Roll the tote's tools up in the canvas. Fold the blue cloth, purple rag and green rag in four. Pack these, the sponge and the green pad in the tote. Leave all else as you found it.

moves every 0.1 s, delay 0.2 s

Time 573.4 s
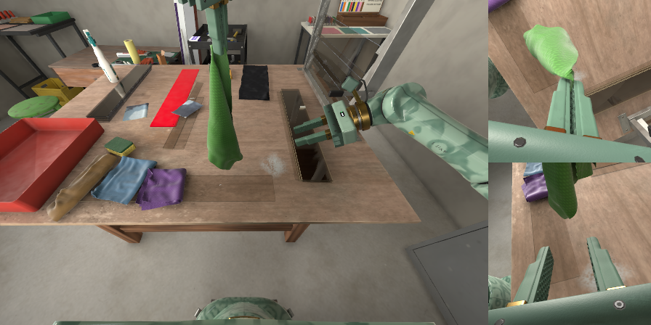C550 R541574337414550512511495599036e626560269 L494527345500598520557483580003e441487287 E500550

R475497520500504508500
R476497520500505508500
R476497519500505509496
R475497518500505509500
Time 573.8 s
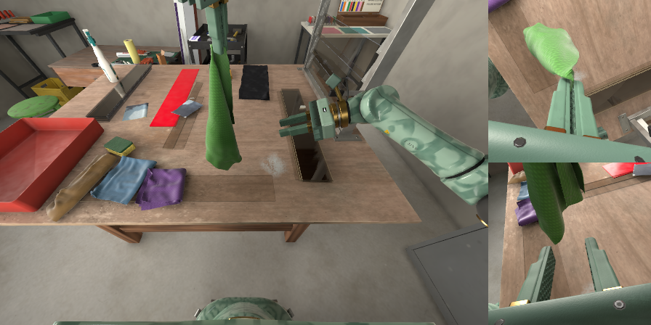C550 R531573345410540516516497599034e620564275 L494527345500598520557483580003e441487286 E500550

R474498517500505508500
R474501515500504505500
R473503513500502503497
R472505510
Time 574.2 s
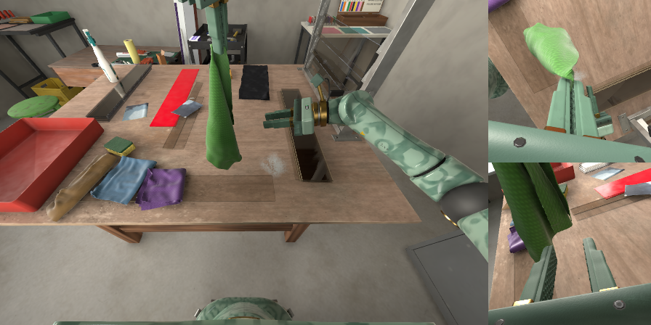C550 R520573352407529522523500597030e612569280 L494527345500598520557483580003e441487286 E500550

R473506507
R477506505
R484504504
R491502502
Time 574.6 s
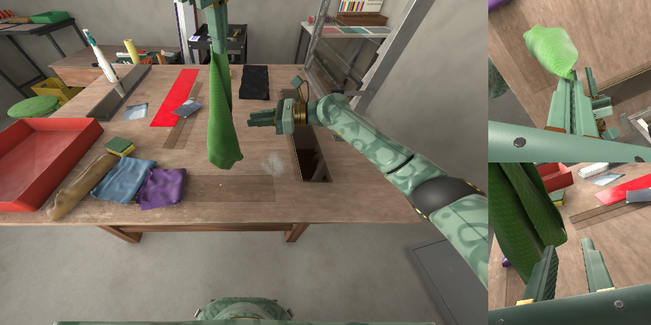C550 R509575357407528522524500597027e603571285 L494527345500598520557483580003e441487286 E500550

hold
hold
hold
hold
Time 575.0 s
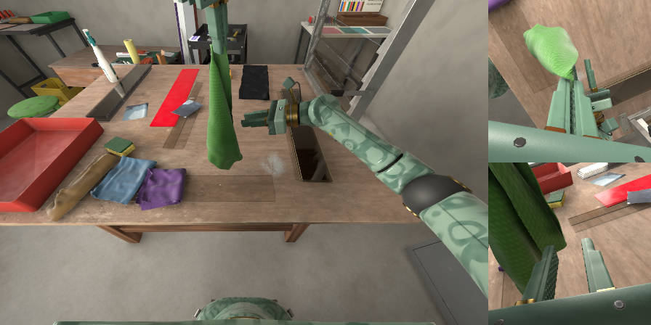C550 R506576358407528523524500597027e599572287 L494527345500598520557483580003e441487286 E500550

hold
hold
hold
hold
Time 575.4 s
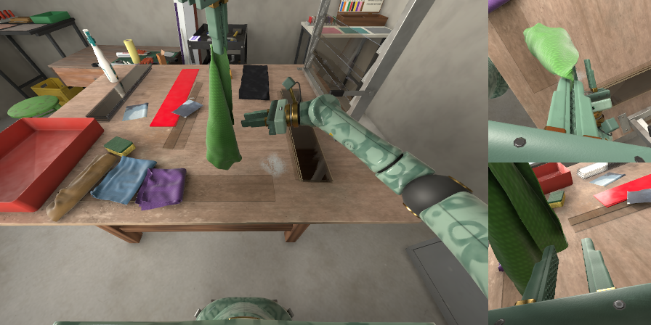C550 R506576357407528523524500597027e599572287 L494527345500598520557483580003e441487286 E500550

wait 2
R497500500
R494501500
R490502500
R487503501
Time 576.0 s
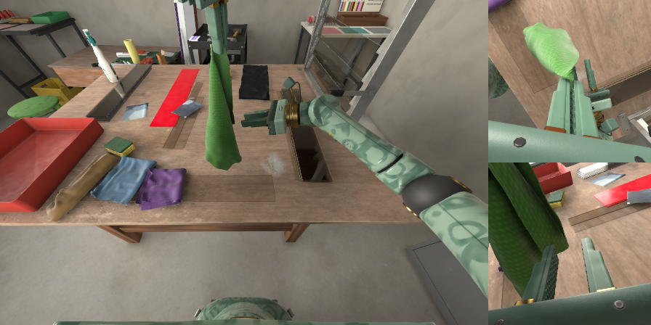C550 R506576358407528523524500597027e599572287 L494527345500598520557483580003e441487286 E500550

R486504502
R486504502
R486504502
R486504502e491499504
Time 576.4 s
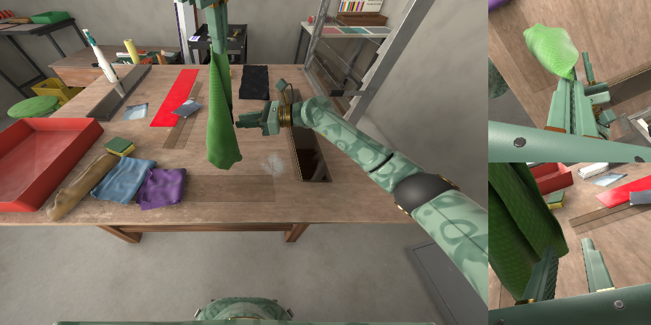C550 R501578358407528523524500597027e595573288 L494527345500598520557483580003e441487286 E500550

R488503501
R492502500
R496500500
hold
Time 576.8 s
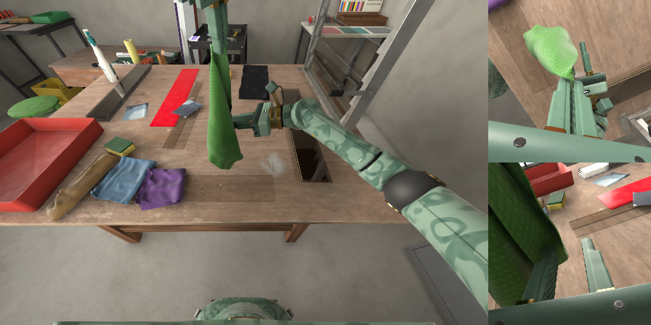C550 R495580359407528523524500597027e591573290 L494527345500598520557483580003e441487286 E500550

hold
hold
hold
hold
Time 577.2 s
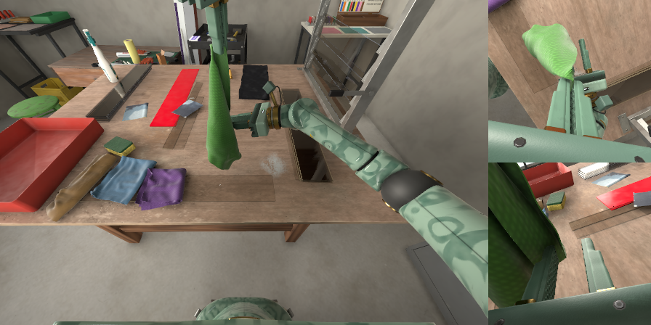C550 R494580359407528523524500597027e590573290 L494527345500598520557483580003e441487286 E500550

hold
hold
R500500499500500500473
hold
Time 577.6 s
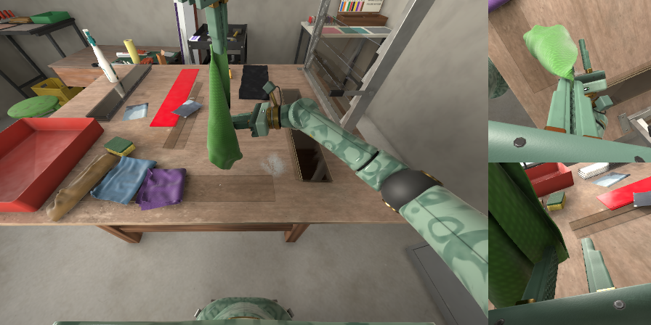C550 R494580359407528523524500597027e590573290 L494527345500598520557483580003e441487286 E500550

hold
hold
hold
hold
